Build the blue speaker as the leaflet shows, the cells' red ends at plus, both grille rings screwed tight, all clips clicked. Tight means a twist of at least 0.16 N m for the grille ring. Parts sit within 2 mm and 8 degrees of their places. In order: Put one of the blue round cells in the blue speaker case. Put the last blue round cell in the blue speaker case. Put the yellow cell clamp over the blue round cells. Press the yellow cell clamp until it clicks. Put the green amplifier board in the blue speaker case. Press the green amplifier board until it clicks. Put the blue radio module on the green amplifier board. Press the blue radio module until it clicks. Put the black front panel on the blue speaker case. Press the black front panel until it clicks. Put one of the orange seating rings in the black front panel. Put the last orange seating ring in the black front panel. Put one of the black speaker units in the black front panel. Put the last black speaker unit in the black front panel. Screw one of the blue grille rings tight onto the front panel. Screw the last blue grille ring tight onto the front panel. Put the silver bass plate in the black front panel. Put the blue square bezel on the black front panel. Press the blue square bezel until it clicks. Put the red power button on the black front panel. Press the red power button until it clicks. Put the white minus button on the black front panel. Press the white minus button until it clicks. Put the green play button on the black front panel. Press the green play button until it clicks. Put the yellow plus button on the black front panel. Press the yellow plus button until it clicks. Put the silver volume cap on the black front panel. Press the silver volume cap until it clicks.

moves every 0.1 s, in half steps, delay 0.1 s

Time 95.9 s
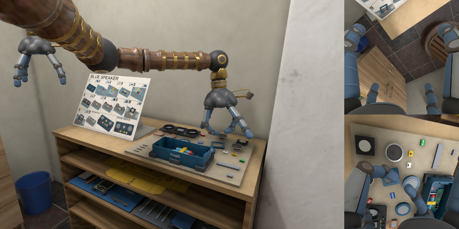C517 R547579431506598481404500473026t500477663i646500657m500522663r356500659e445503409 L359531468500600500595500470196t500610679i610500679m500390679r390500679e264452425

R441522540512568502500
R443524538511564499500
R456528528508550499500
R474530515507532501500
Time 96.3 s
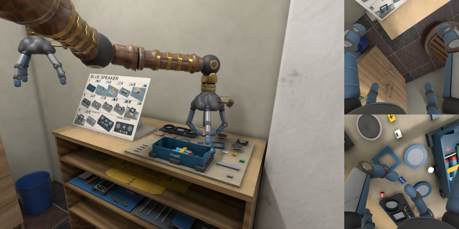C517 R535584439498599487402501519026t500477663i646500657m500522663r356500659e440500409 L359531468500600500595500470196t500610679i610500679m500390679r390500679e264452425

R491520505504514501500
hold
hold
hold
